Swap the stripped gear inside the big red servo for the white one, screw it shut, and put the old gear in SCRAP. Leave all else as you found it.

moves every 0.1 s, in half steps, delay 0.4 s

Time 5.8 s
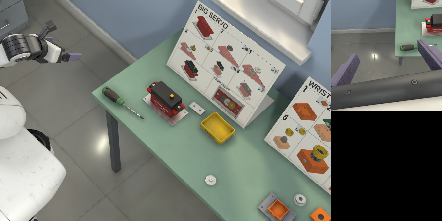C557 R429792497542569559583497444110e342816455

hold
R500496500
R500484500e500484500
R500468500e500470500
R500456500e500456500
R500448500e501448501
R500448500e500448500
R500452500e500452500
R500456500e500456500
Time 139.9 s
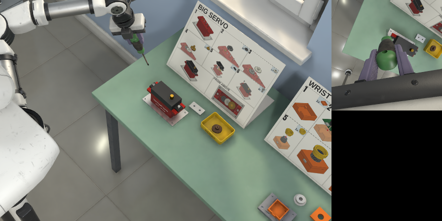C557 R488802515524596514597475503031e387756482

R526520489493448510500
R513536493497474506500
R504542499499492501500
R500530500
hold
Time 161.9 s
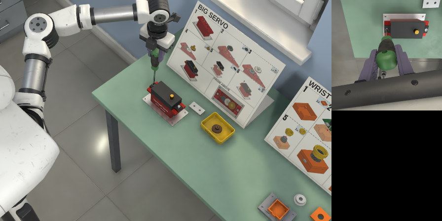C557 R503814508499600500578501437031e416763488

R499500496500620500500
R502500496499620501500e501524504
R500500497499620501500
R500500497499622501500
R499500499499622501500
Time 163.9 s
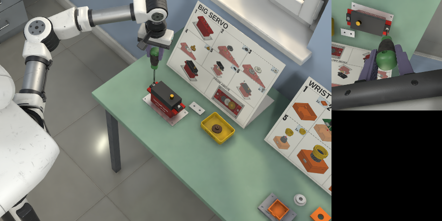C557 R502811506500600500402500519031e415769489

R501500501500380497500
R503500500501380499500
R504500502500380500500
R500500506499380499500e500490497
R497498503500382497500
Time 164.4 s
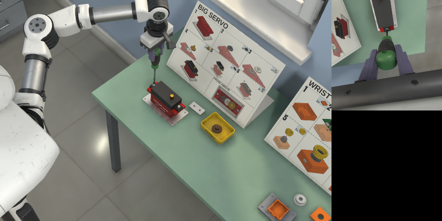C557 R503811507500600500439500421031e416765488

R496498501500382497500
R500498503500380500500
R498500504499380499500
R497500503499380499500
R496500501499380499500e499488496
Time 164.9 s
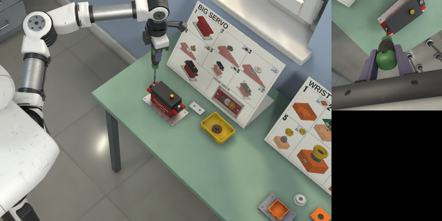C557 R503811508500600500543500410031e415760487

R497500500500380500500e497502500
R497500500500382500500e497510503
R497498500500382500500
R499500499500388500500e497508503
R500510497500428500500
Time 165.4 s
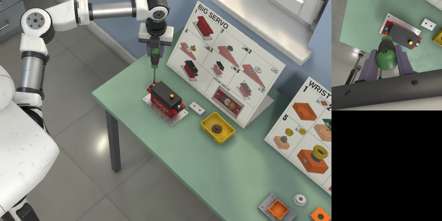C557 R503811508500600500600500499031e415755485

R500522500
R500516500500496500500
hold
hold
hold
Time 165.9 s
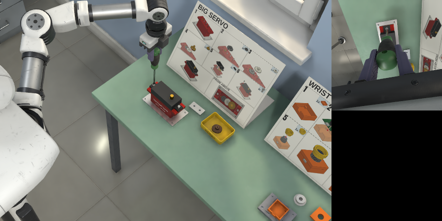C557 R502813508499600500566500575031e415757486

R500502500500546500500
R501502501500590500500e497528508
R501502501500608500500
R501502501500610500500
R503502500500610500500
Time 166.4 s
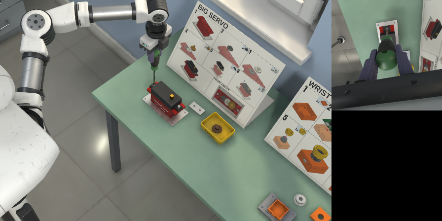C557 R502814508499600500568500573031e415758486

R503502500500610500500
R503502500500610500500
R504502499500610500500
R504500496501610501500
R503500497500608500500
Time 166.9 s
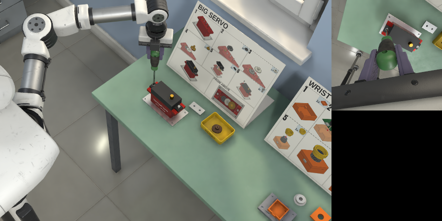C557 R503814508500600500599500483031e415764488

R503500497500608500500
R502500496500610500500
R502500496500610500500
R503500497499610501500
R503500497499610501500
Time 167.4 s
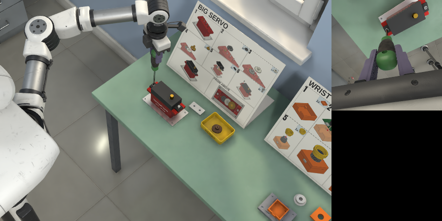C557 R503814508500600500538500407031e416767489

R497500497499602499500e498520504
R499500499499564499500
R499500499499524499500
R501500499
hold
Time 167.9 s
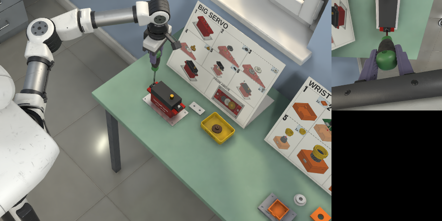C557 R503814507499600501441500419031e417770490

R500500500499506499500
R499500499499546499500
R501502499499580501500
R501502499499562501500
R499502499499524499500
